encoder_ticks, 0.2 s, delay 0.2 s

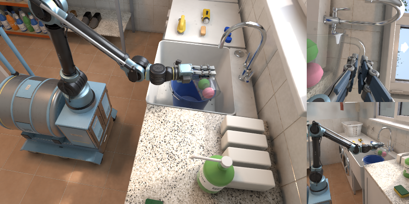R joints 8 8 123 89 23 9, 1037 -17 158, 97 24 -2, 6 -14 99, 9. Camera 875 -707 827, -9 57 -81, 99 17 0
2143,2136,3446,3061,2304,2155,9

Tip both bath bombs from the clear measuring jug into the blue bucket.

2088,2135,3503,3167,2254,1857,0
